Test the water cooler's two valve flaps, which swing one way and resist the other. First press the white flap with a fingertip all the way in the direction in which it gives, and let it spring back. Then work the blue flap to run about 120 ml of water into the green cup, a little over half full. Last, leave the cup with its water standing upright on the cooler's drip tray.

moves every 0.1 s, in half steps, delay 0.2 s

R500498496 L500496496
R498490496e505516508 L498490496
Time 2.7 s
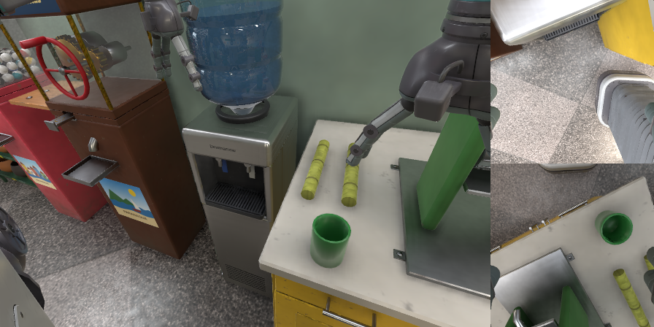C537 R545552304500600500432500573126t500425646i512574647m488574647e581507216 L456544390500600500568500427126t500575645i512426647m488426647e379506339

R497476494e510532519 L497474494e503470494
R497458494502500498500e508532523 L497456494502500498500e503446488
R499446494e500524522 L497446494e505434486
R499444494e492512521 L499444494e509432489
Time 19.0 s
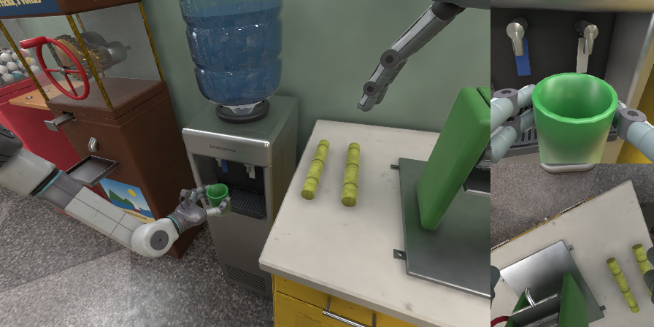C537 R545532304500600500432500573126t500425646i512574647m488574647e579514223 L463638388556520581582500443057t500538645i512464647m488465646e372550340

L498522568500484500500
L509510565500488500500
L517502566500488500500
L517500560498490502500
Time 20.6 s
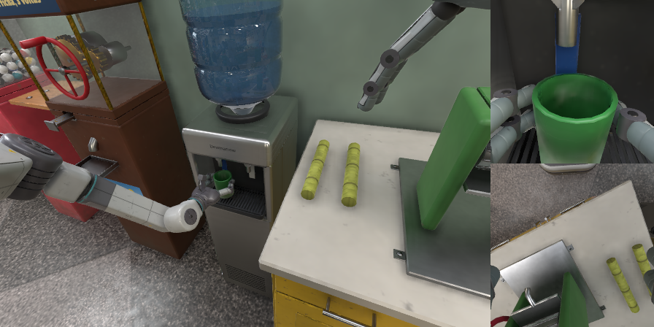C537 R545532304500600500432500573126t500425646i512574647m488574647e579514223 L464648419539521589592500460057t500538645i512464646m488465646e385564341

L510494523
R500498498 L507494517
hold
hold
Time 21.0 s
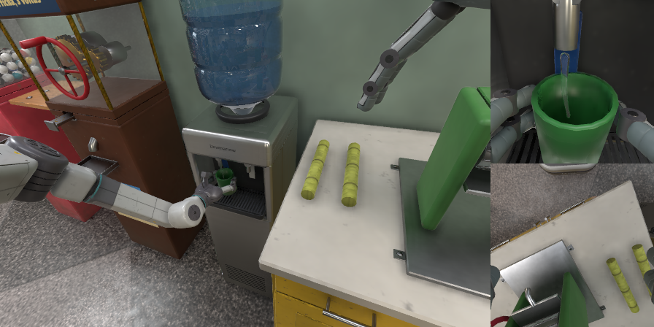C537 R545532304500600500432500573126t500425646i512574647m488574647e579514223 L466649422540521589591500460056t500538645i512464646m488465647e387565341

hold
hold
L503492506
hold
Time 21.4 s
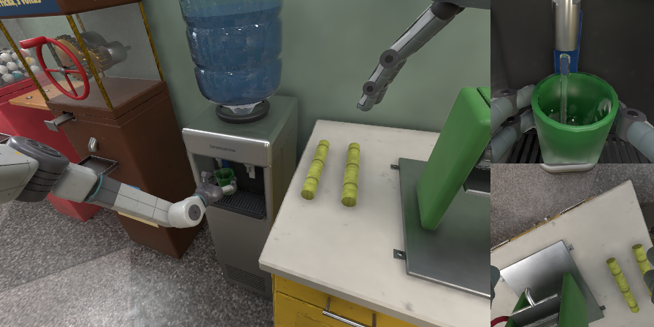C537 R545532304500600500432500573126t500425646i512574647m488574647e579514223 L466649422540521589591500460056t500538645i512464646m488465647e387566341

hold
hold
hold
hold
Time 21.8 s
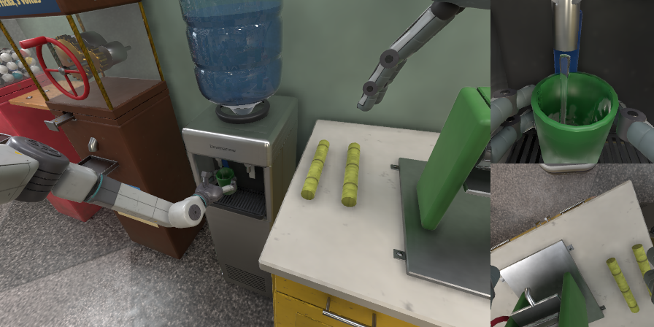C537 R545532304500600500432500573126t500425646i512574647m488574647e579514223 L466649423540521589591500460056t500538645i512464646m488465647e388566341

hold
hold
hold
hold
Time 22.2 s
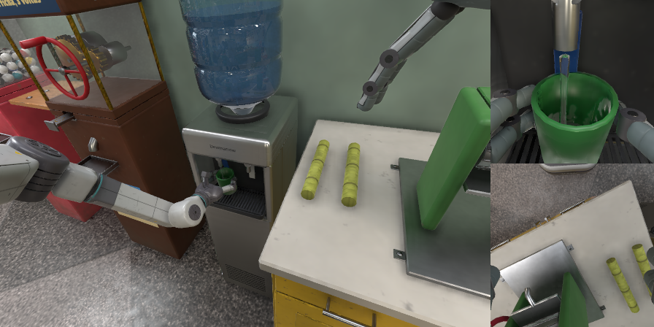C537 R545532304500600500432500573126t500425646i512574647m488574647e579514223 L466649423540521589591500460056t500538645i512464646m488465647e388566341

hold
hold
hold
hold
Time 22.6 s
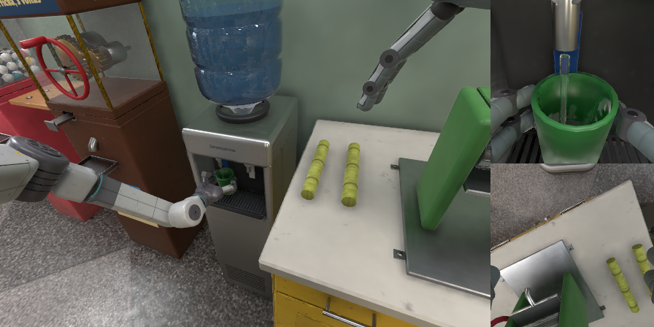C537 R545532304500600500432500573126t500425646i512574647m488574647e579514223 L466649423540521589591500460056t500538645i512464646m488465647e388566341

hold
hold
hold
hold
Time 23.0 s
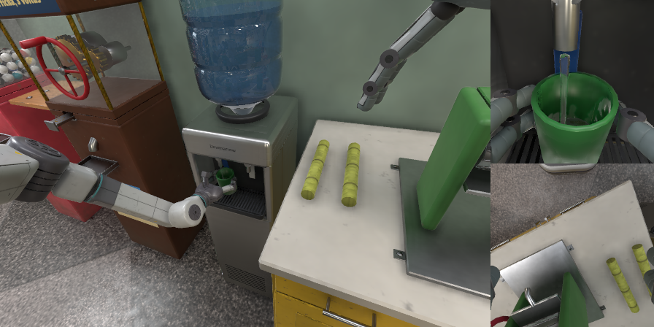C537 R545532304500600500432500573126t500425646i512574647m488574647e579514223 L466649423540521589591500460056t500538645i512464646m488465647e388566341

hold
hold
hold
hold
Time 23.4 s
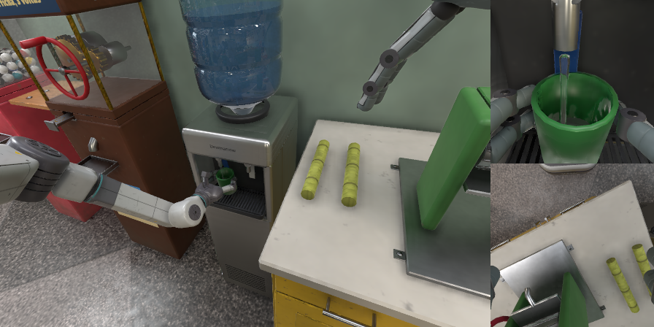C537 R545532304500600500432500573126t500425646i512574647m488574647e579514223 L466649423540521589591500460056t500538645i512464646m488465647e388566341

hold
hold
hold
hold
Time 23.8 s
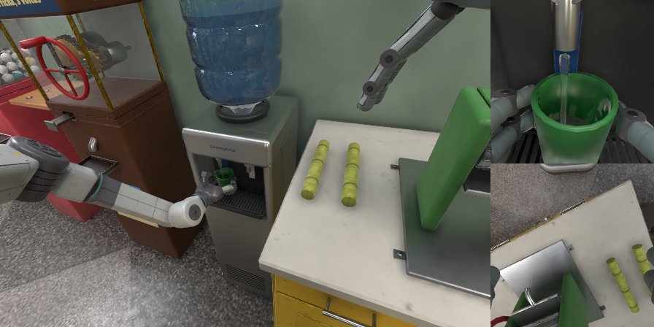C537 R545532304500600500432500573126t500425646i512574647m488574647e579514223 L466649423540521589591500460056t500538645i512464646m488465647e388566341

hold
hold
hold
hold
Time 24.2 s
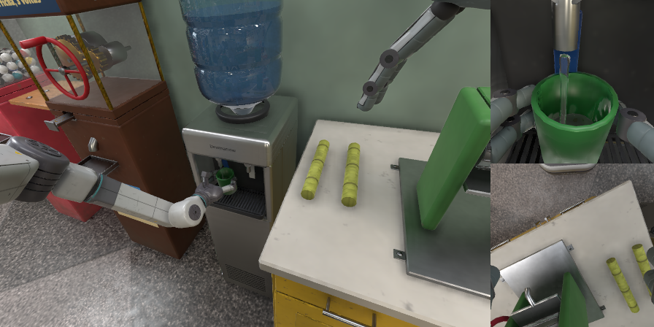C537 R545532304500600500432500573126t500425646i512574647m488574647e579514223 L466649423540521589591500460056t500538645i512464646m488465647e388566341

hold
hold
hold
hold
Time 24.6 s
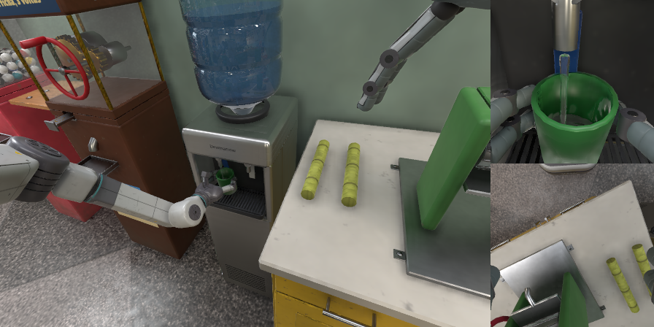C537 R545532304500600500432500573126t500425646i512574647m488574647e579514223 L466649423540521589591500460056t500538645i512464646m488465647e388566341

hold
hold
hold
hold
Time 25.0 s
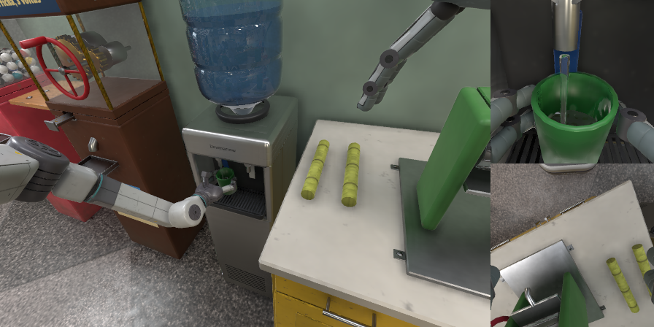C537 R545532304500600500432500573126t500425646i512574647m488574647e579514223 L466649423540521589591500460056t500538645i512464646m488465647e388566341

hold
hold
hold
hold
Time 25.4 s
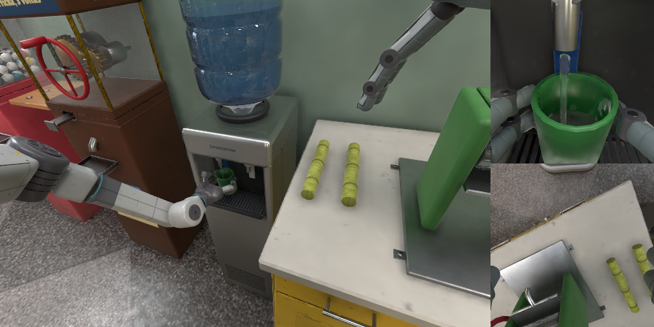C537 R545532304500600500432500573126t500425646i512574647m488574647e579514223 L466649423540521589591500460056t500538645i512464646m488465647e388566341

hold
hold
hold
hold
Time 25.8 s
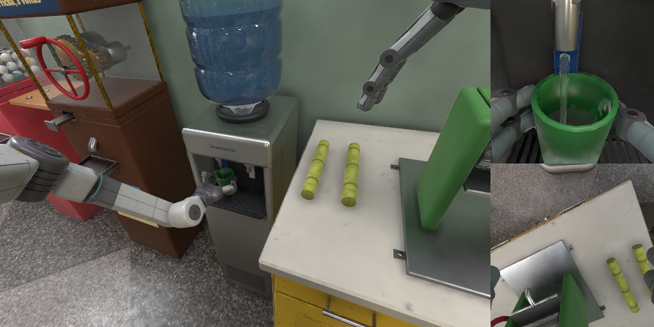C537 R545532304500600500432500573126t500425646i512574647m488574647e579514223 L466649423540521589591500460056t500538645i512464646m488465647e388566341

hold
hold
hold
hold
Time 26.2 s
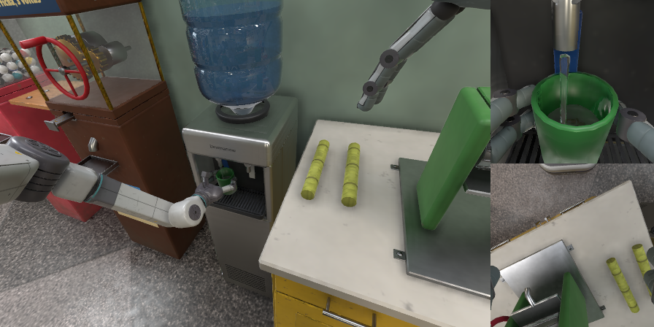C537 R545532304500600500432500573126t500425646i512574647m488574647e579514223 L466649423540521589591500460056t500538645i512464646m488465647e388566341

hold
L500492496
L495492488
L494496477
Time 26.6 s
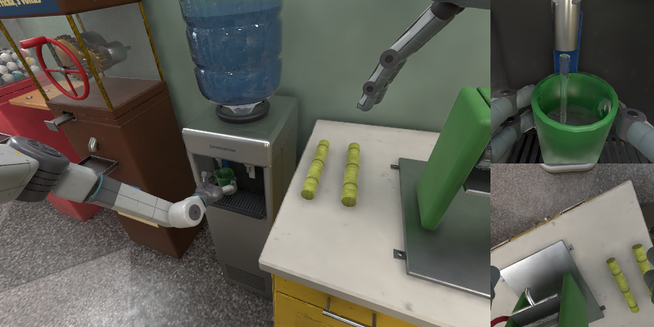C537 R545532304500600500432500573126t500425646i512574647m488574647e579514223 L466649422540521589591500460056t500538645i512464646m488465647e388566341

L494500475
L498506480498500502500
L499510490
L501512492498500502500
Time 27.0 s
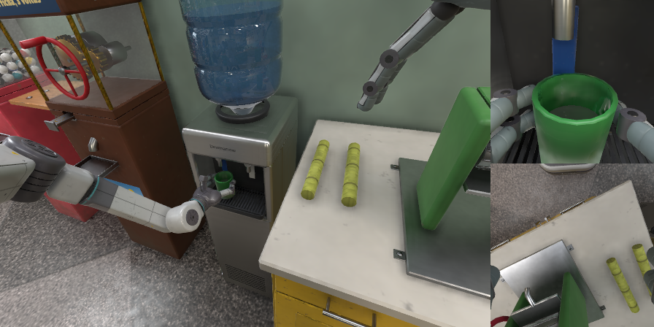C537 R545532305500600500432500573126t500425646i512574647m488574647e579514223 L465650418539521589592500460056t500538645i512464646m488465646e386565340

L501510494498500502500
L502504496
hold
hold
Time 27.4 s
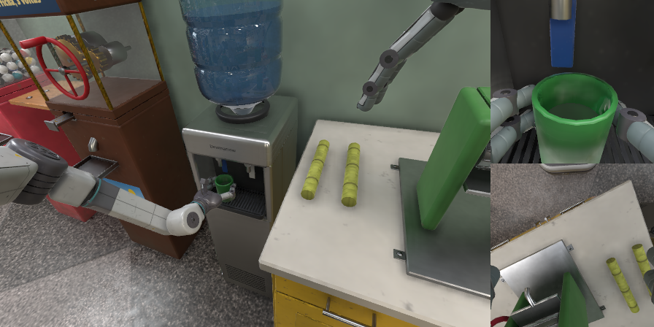C537 R545532305500600500432500573126t500425646i512574647m488574647e579514223 L465653417539523589592500460056t500538645i512464646m488465646e386566340

hold
Lt500479496i500518497m500518496
L500498496t500493499i500506499m500506499
Lt500501500i500499500m500499500
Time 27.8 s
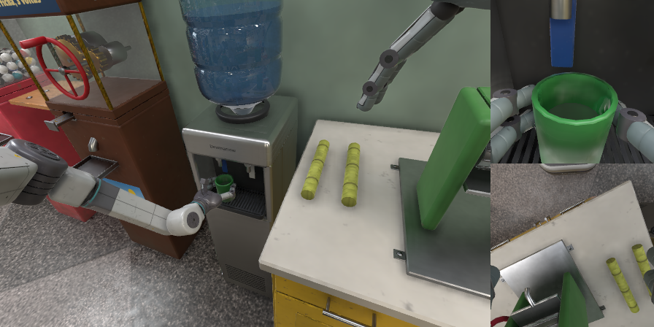C537 R545532304500600500432500573126t500425646i512574647m488574647e579514223 L465653417539523589592500460057t500538645i512464646m488465646e387567340

Lt500501500i500499500m500499500
Lt500502500i500499500m500498500
L500498498t500502500i500498500m500498500
Lt500505500i500494500m500493500
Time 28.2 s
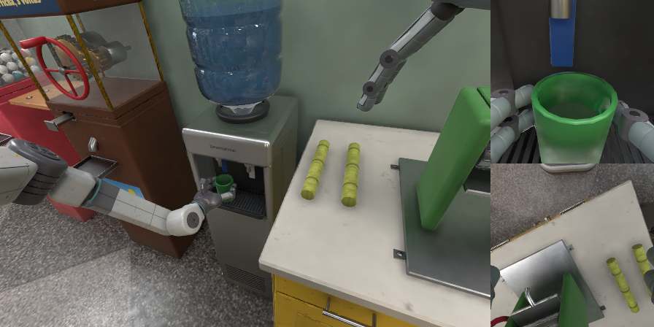C537 R545532305500600500432500573126t500425646i512574647m488574647e579514223 L465653417539523589592500460061t500540645i512462646m488463647e386567340

Lt500508500i500490500m500490500
Lt500506500i500492500m500492500
Li500496500
hold
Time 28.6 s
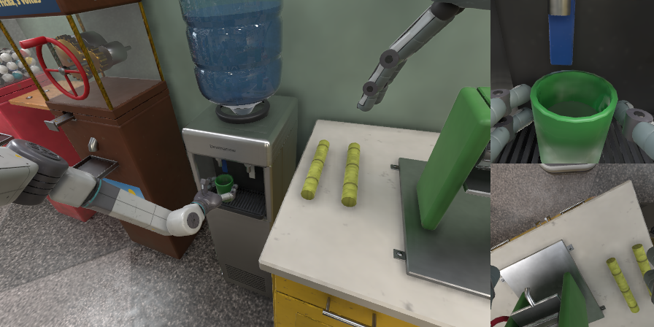C537 R545532305500600500432500573126t500425646i512574647m488574647e579514223 L465653417539523589591500460073t500546645i512455646m488456647e387567340

hold
L500496496t500502500i500498500m500498500
L497496488t500508500i500492500m500492500
L492494477m500492500e496492502
